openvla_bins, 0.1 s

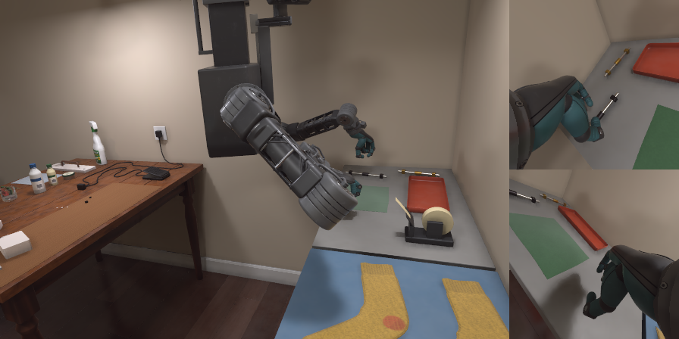R 307 108 1172, 24 92 31, 97 -24 -4, 29, tips 16 17 107, 16 77 108, 6 44 74, -10 41 66. L 476 -47 1499, 4 97 22, -82 16 -56, 14, tips 17 -26 106, 17 -68 107, 6 -43 74, -10 -40 66. Base. Camera 561, -8 -94 -32

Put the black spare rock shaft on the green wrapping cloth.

128 128 128 128 128 128 76 128 128 128 128 128 128 128 128 128 128 128 128 130 132 133 130 114 123 38 128 128 128 128 128 128 128 128 128 128 128 128 128 128 128
